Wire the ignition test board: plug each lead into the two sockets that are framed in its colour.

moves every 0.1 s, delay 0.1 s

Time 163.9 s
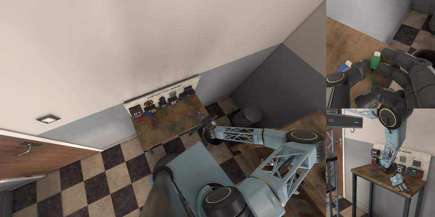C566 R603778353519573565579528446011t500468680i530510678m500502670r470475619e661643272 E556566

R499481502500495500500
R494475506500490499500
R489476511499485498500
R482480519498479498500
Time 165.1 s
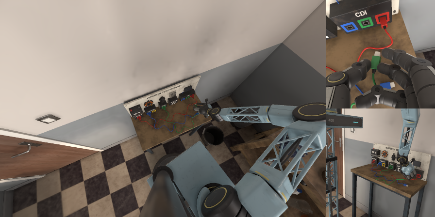C566 R579761376470578555595519525011t500469680i530510678m500503671r470475619e650613292 E556566

R480505529498480499500
R484511526499486499500
R488512523500491499500
R492510516500495500500
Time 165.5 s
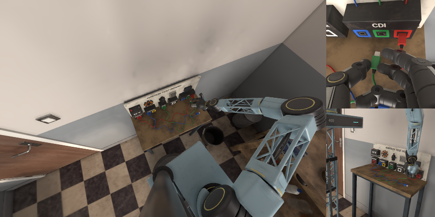C566 R572764387459580545586517548011t500469680i530510678m500503671r470475619e643615300 E556566

R495506510500497500500
R499503504500498500500
hold
R500500500
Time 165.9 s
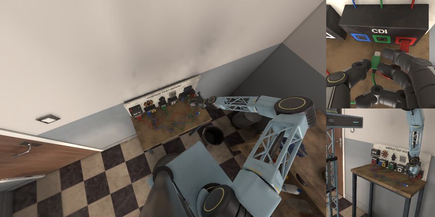C566 R570767391457580542584518552011t500469680i530510678m500503671r470475619e640620303 E556566

hold
Ri500490494m500491494r500502509
Ri500482491m500485490r500505511
Ri500483491m500483490r500505511
Ri500487492m500483490r500503510
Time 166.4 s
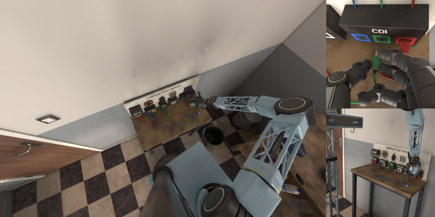C566 R570766391457580542584518552011t500470680i530499672m500504671r470477628e640620303 E556566

Ri500492493
Ri500495494r500501507
Ri500496494r500501507
Ri500496494r500501507
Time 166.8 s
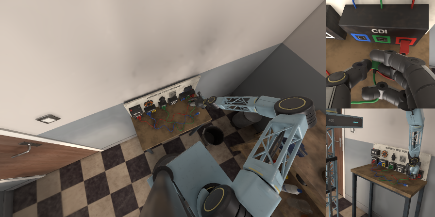C566 R570766391457580542584518551011t500470680i530488663m500504671r470479637e640620303 E556566

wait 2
Ri500497494m500485493r500501505
Rm500484492
Ri500498494m500484490
Ri500498494m500483490
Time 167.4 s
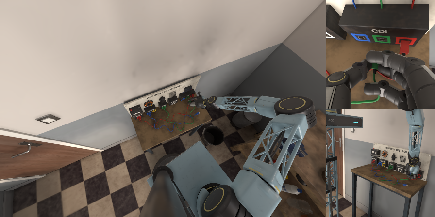C566 R570766391457580542584518551011t500470680i530483655m500504671r470481646e640620303 E556566

Ri500498494
Ri500498494m500483490
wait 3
R499500501500501500500
R498499504500503500500
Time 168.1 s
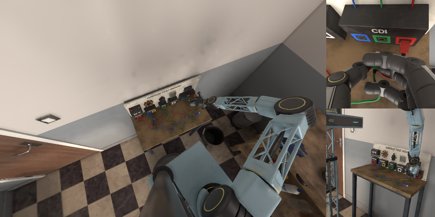C566 R570766391457580542584518551011t500470680i530481646m500504671r470481647e640620303 E556566

R496499507501504500500
R495499509501505499500
R495499510500504499500
R495499509500503500500
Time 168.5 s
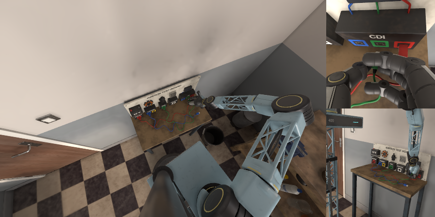C566 R568766394460580546587517546011t500470680i530481646m500504671r470481647e638619305 E556566

R497499507
R499500503
R500499502
hold
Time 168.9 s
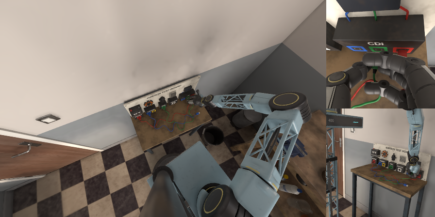C566 R567766396461580546588517545011t500470680i530481646m500504671r470481647e635619308 E556566

hold
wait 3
R499499501
R499499502
R499499503
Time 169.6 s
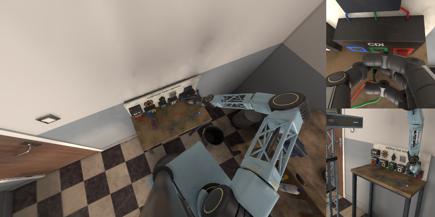C566 R567766397461580546588517545011t500470680i530481646m500504671r470481647e635619308 E556566

R499500503
R498500503
R498500502
R499500502
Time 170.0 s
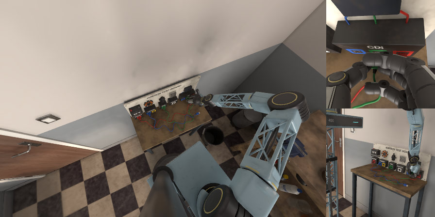C566 R566766398461580546588517545011t500470680i530481646m500504671r470481647e634619309 E556566

R499499503
R498499504
R498500504
R498500504
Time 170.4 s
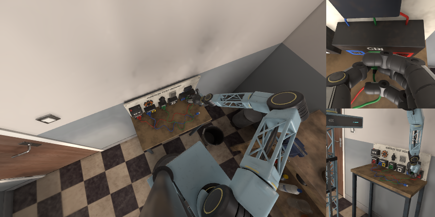C566 R566766399461580546588517545011t500470680i530481646m500504670r470481647e633619309 E556566

R497500505
R497500506
R500500500
hold
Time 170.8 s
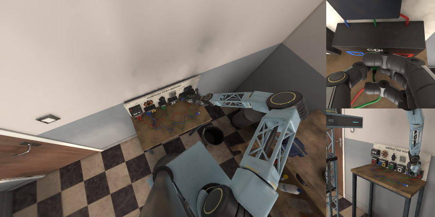C566 R566766399461580546588517545010t500470680i530481646m500504670r470481647e633619310 E556566

hold
hold
hold
hold
R499500500
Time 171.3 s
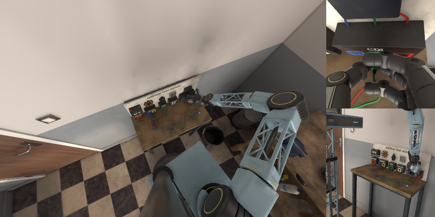C566 R566766399461580546588517545010t500470680i530481646m500504670r470481647e633619309 E556566

R499500501
R498500502
R498500503
R497500504
R497500506
R497500507
R500500500500500500500
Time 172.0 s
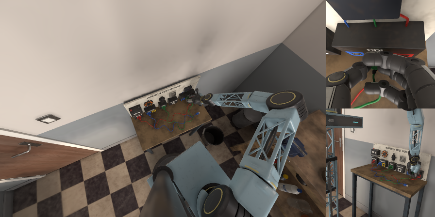C566 R566766400461580546588517545010t500470680i530481646m500504670r470481647e633619310 E556566

hold
hold
hold
hold
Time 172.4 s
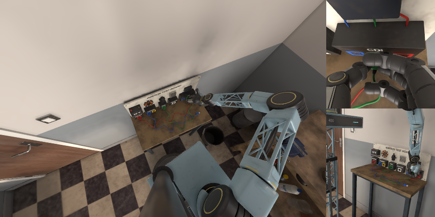C566 R566766399461580546588517545011t500470680i530481646m500504670r470481647e633619309 E556566

hold
R499500501501501500500t500506498m500503503
Rt500485499m500507506
R499500501t500480498m500508506
Rt500480497m500509505
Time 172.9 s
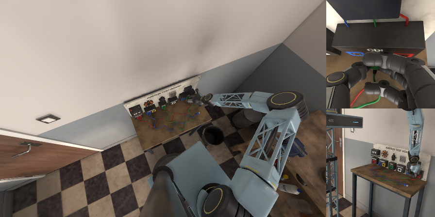C566 R566766399461579547588517544018t500466680i530481646m500507674r470481647e633619309 E556566

Rt500493499
Rt500504501m500507502
Rt500509501m500505499
R501501501500499500500t500508501m500502497
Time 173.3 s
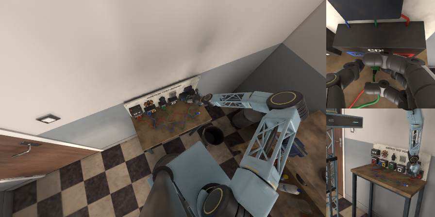C566 R565766399461579547588517544031t500455679i530481646m500510675r470481647e633619310 E556566

Rm500501497
Rm500500498
Rm500499500
Rm500500503
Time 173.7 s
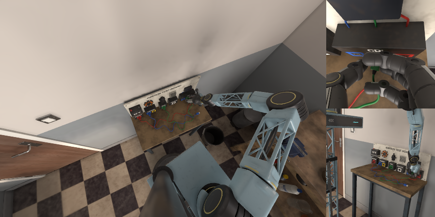C566 R566766399461579547588517545023t500461679i530481646m500508671r470481647e633619310 E556566

Rm500497502
R500500497501500499500m500497502
R501501494502501498500m500498502
R501501490504502495500t500502500m500501502
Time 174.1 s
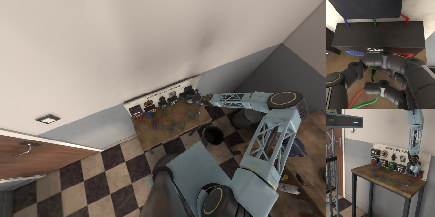C566 R566766398462579548588515545021t500461679i530481646m500506674r470481647e633619309 E556566

R501502488506502492500m500502501
R499502488506502491500t500504499
R498503491505502492500t500504498
R499501495503502495500t500505497m500501501
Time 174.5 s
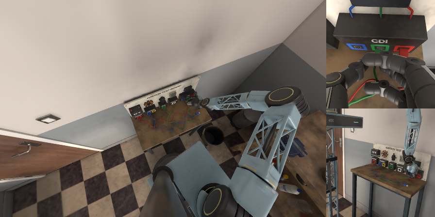C566 R566767394471579554590503543020t500464679i530481646m500507675r470481647e630615312 E556566

Rt500504498
R501499500500500499500
Rm500500501
R500500500t500512499
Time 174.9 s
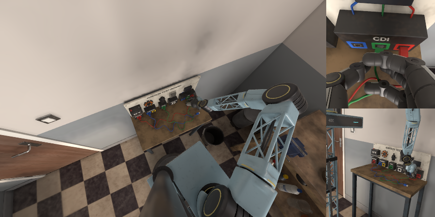C566 R566767394474579556591499542017t500468677i530481646m500508676r470481647e626613315 E556566

Rt500519499
hold
hold
Rt500512499
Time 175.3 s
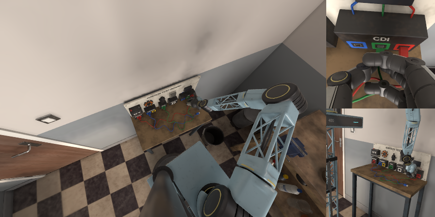C566 R566767394474579556591499542003t500482676i530481646m500509677r470481647e626613315 E556566

Rt500514498
Rt500516497m500497499
Rt500516495m500493497
Rt500514494m500488496
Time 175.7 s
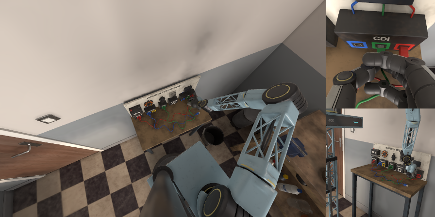C566 R566767394474579556591499542001t500489677i530481646m500514678r470481647e626613315 E556566

Rt500511492m500484494
hold
hold
hold
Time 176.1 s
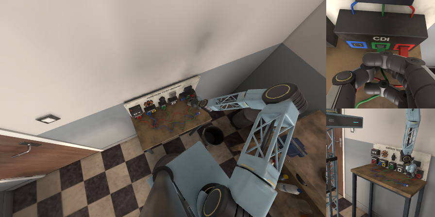C566 R566767394474579556591499542001t500488676i530481646m500512677r470481647e626613315 E556566

hold
R499500501
R498500503
R498500505t500500499m500496499
R497500506m500493499
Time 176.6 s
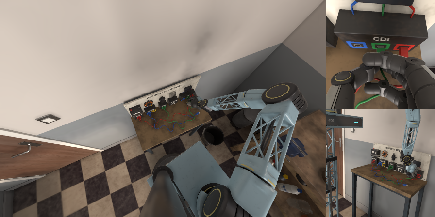C566 R566767394474579556591499542001t500487676i530481646m500512677r470481647e626613315 E556566

R496499508m500491498
R496499509t500503499m500488497
R496499509t500505499m500486496
R496500509t500508499m500486495
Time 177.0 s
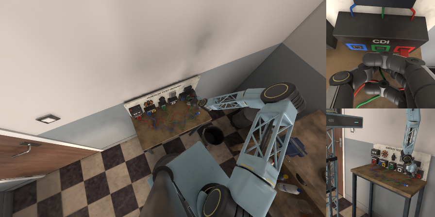C566 R565767396474579556591499542002t500484676i530481646m500510678r470481647e625613316 E556566

R496500509
R495500511
R494500513t500505498m500498497
R493500515t500507497
